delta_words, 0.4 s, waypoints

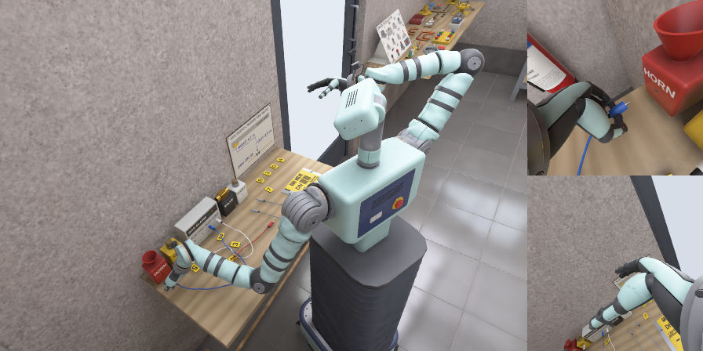R 116 595 1060, -92 23 -32, -29 16 94, 81, tips 13 -10 103, 18 89 104, 3 90 105. L -482 1144 671, -18 93 31, 58 -16 80, 3, tips 15 -29 90, 15 -51 91, 6 -38 53. Base. Camera 1186, -8 67 73, 99 11 0

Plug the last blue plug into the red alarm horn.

R right 1 tipaway 0 L left 5 down 9 away 4 tipaway 0 close 3t500498500i501503499m500500500 B500500500
